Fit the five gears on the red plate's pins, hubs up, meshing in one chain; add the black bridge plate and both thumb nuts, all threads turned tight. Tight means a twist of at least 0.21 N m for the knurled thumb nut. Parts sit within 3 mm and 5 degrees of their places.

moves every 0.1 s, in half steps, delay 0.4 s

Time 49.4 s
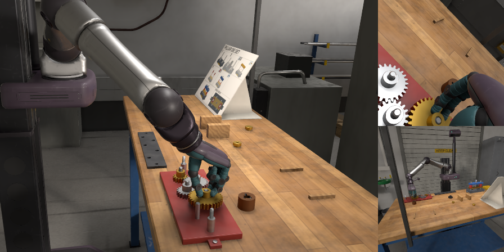C519 R512602436500600500591500542014t515530624i523559625m506558625r489543556l478542551e428507468

hold
R499500502t501516495i498491497m500493497
R499498502t500506499i499497499m500497499
R499496502t500499500i500501500m500501500
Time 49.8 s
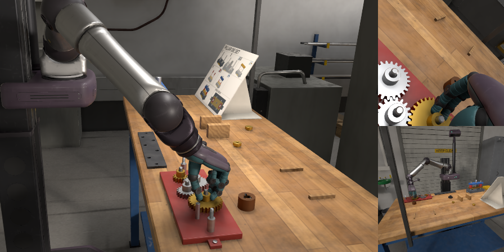C519 R512604436500600500591500542014t515529624i523559626m507558625r489543556l478542551e428509468

R499490502t500497500i500503500m500503500
R499462504t500496500i500505500m500505500
R498432511t500486499i500516499m500518499r500500503l500498504
R497404540t500490500i500514500m500515500r500499504l500499503
R496398574500498500500t500495500i500509500r500498507l501498506
R497414612l501499503
R497440636r500500503
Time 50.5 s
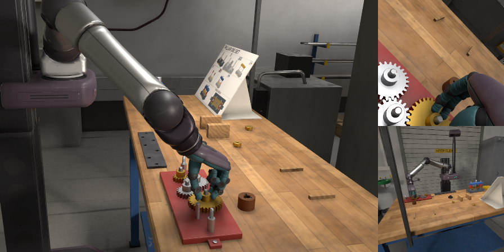C519 R512601436500600500591500542023t515525625i523564626m507562625r489543556l478542551e427505469

R497468652500498500500r500500502l500500502
R497486657r500500502l501499502
R497494660l500500502
R496498662502496501500r500500501l500500502
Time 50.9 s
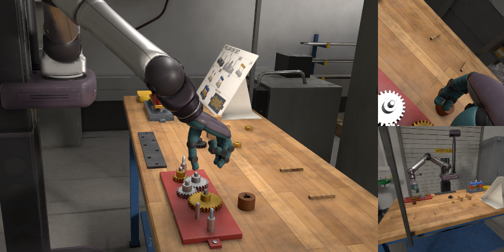C519 R512585449500600500590500543043t515518624i523576626m507575625r490541563l478539556e423488477

R496498662r500499501l500500501
R494500660
R497498660500498500500
R496500659
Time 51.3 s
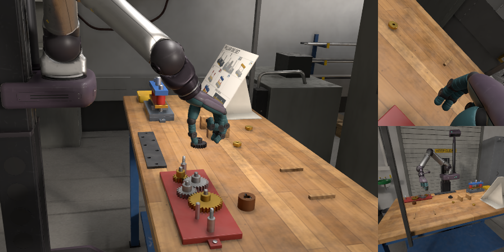C519 R512582476501600499590500543043t515518624i523576626m507576625r490541565l478539558e422477485

R496506659
R496516656500498500500
R496536643
R497558625
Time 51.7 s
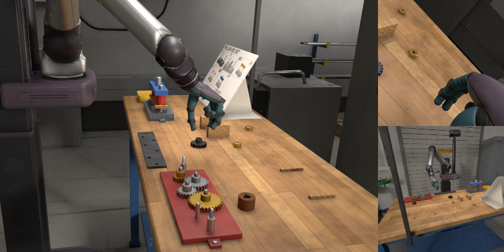C519 R512582504500600500589500545043t515518624i523576626m507576625r490540566l478539559e424470494

R497570585501498498500
R496568547
R498546517
hold
